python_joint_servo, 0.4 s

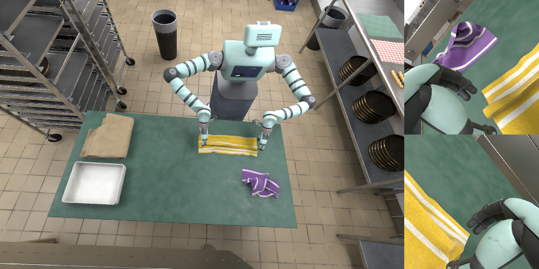R joints 86 82 -87 115 70 -61 88, 548 -282 67, 0 0 -100, 100 -2 0, 51, tips 13 8 104, 18 71 105, 4 70 105. L joints 82 46 -68 102 73 -91 101, 579 79 68, 0 0 -100, -100 6 0, 49, tips 13 -8 105, 18 -70 106, 4 -69 105. Torso joints 183. Base. Camera 1022 -376 1147, -43 7 -90, 2 100 7
right.servo_j([1.510, 1.429, -1.510, 2.006, 1.219, -1.072, 1.538])
right.gripper.move(0.051)
right.move_thumb(0.013, 0.008, 0.104)
right.move_index(0.018, 0.071, 0.105)
right.move_middle(0.004, 0.070, 0.105)
left.servo_j([1.428, 0.807, -1.192, 1.780, 1.267, -1.589, 1.754])
left.gripper.move(0.049)
left.move_thumb(0.013, -0.008, 0.105)
left.move_index(0.018, -0.070, 0.106)
left.move_middle(0.004, -0.069, 0.105)
torso.move(0.183)
base.move(0.000, 0.000, 0.000)

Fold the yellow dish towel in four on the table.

right.servo_j([1.481, 1.396, -1.514, 1.971, 1.175, -1.060, 1.555])
right.gripper.move(0.040)
right.move_thumb(0.013, 0.016, 0.104)
right.move_index(0.018, 0.066, 0.105)
right.move_middle(0.004, 0.066, 0.105)
left.servo_j([1.409, 0.775, -1.200, 1.731, 1.224, -1.555, 1.732])
left.gripper.move(0.035)
left.move_thumb(0.013, -0.016, 0.105)
left.move_index(0.018, -0.062, 0.106)
left.move_middle(0.004, -0.062, 0.105)
